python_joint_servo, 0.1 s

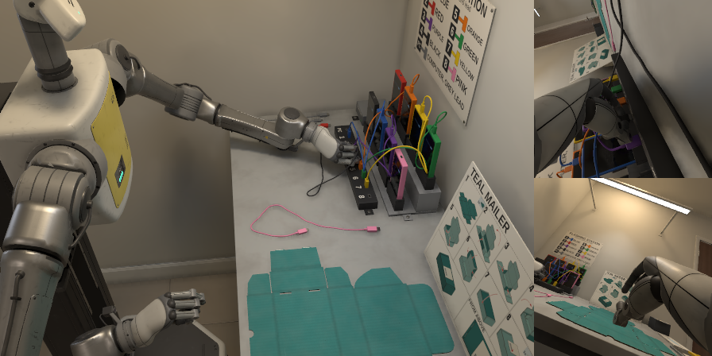R joints -15 69 -69 120 -111 -75 145, 272 -238 100, 84 31 -44, 46 -2 89, 9, tips 17 33 122, 18 68 124, 7 47 81, -11 44 71. L joints 19 42 -34 76 -47 11 17, 734 302 46, 92 13 -37, -16 99 -4, 2, tips 18 -38 122, 19 -63 122, 7 -49 68, -11 -46 60. Torso joints 803. Base. Camera 398 -912 1025, 3 76 -65, 100 -8 -4
right.servo_j([-0.262, 1.197, -1.211, 2.098, -1.944, -1.305, 2.538])
right.gripper.move(0.009)
right.move_thumb(0.017, 0.033, 0.122)
right.move_index(0.018, 0.068, 0.124)
right.move_middle(0.007, 0.047, 0.081)
right.move_ring(-0.011, 0.044, 0.071)
left.servo_j([0.338, 0.740, -0.586, 1.324, -0.812, 0.186, 0.302])
left.gripper.move(0.002)
left.move_thumb(0.018, -0.038, 0.122)
left.move_index(0.019, -0.063, 0.122)
left.move_middle(0.007, -0.049, 0.068)
left.move_ring(-0.011, -0.046, 0.060)
torso.move(0.803)
base.move(0.000, 0.000, 0.000)

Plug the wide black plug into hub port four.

right.servo_j([-0.261, 1.198, -1.210, 2.100, -1.942, -1.304, 2.537])
left.servo_j([0.341, 0.740, -0.578, 1.309, -0.809, 0.235, 0.278])
left.gripper.move(0.000)
left.move_thumb(0.022, -0.073, 0.102)
left.move_index(0.026, -0.032, 0.101)
